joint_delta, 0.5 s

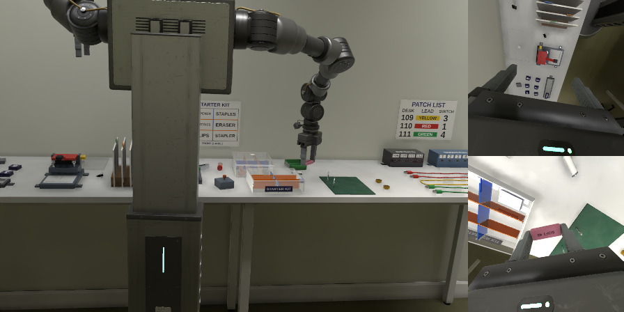R joints 75 55 -119 77 -48 0 -111, 471 -515 899, 1 0 -100, 72 -70 1, 56. L joints 143 50 -133 117 -76 28 -120, 440 388 1300, 0 0 -100, -100 -4 0, 110. Torso joints 930. Base. Camera -1426 -158 1431, 96 -2 -27, -1 -100 4

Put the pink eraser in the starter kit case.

R456516558699460353989497 L499500500501501499501500
